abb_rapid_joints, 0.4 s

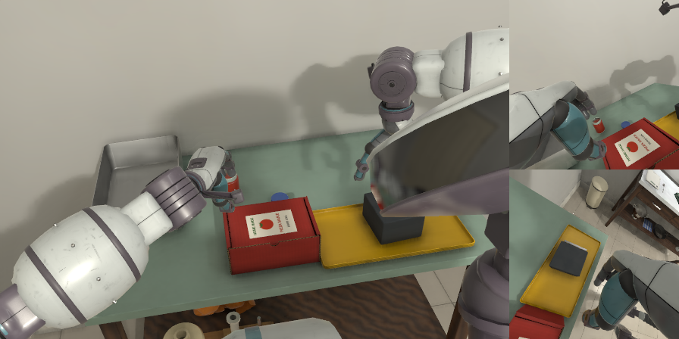R joints 128 41 -102 105 98 -91 160, 689 -122 234, 1 50 -87, -15 -86 -49, 38, tips 21 18 153, 22 98 155, 8 54 93. L joints 76 66 -54 128 31 -51 66, 714 200 252, 39 -27 -88, -90 9 -42, 61, tips 22 -17 153, 30 -98 154, 6 -99 155. Torso joints 445. Base. Camera -79 212 883, 80 -7 -60, -14 -99 -7
T_ROB_R: MoveAbsJ [127.7,41.5,-102.1,105.0,97.6,-91.4,159.7], vmax, fine, tool0;
T_ROB_R: g_MoveTo 38.1;
T_ROB_R: Set_thumb [21.5,17.6,153.0];
T_ROB_R: Set_index [21.6,97.8,154.6];
T_ROB_R: Set_middle [8.1,54.4,92.8];
T_ROB_L: MoveAbsJ [76.4,65.7,-53.8,127.8,31.4,-51.0,65.9], vmax, fine, tool0;
T_ROB_L: g_MoveTo 60.9;
T_ROB_L: Set_thumb [21.7,-16.8,153.1];
T_ROB_L: Set_index [30.1,-97.7,154.4];
T_ROB_L: Set_middle [6.0,-98.5,154.7];
Set_torso [444.6];
Set_base [0.0,0.0,0.0];

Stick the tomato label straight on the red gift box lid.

T_ROB_R: MoveAbsJ [127.8,41.6,-102.0,105.3,97.7,-91.5,159.9], vmax, fine, tool0;
T_ROB_R: g_MoveTo 38.3;
T_ROB_R: Set_thumb [21.6,17.3,153.0];
T_ROB_R: Set_index [21.6,98.0,154.6];
T_ROB_R: Set_middle [8.0,54.3,92.8];
T_ROB_L: g_MoveTo 61.2;
T_ROB_L: Set_thumb [21.6,-17.2,153.1];
T_ROB_L: Set_middle [6.1,-98.8,154.6];
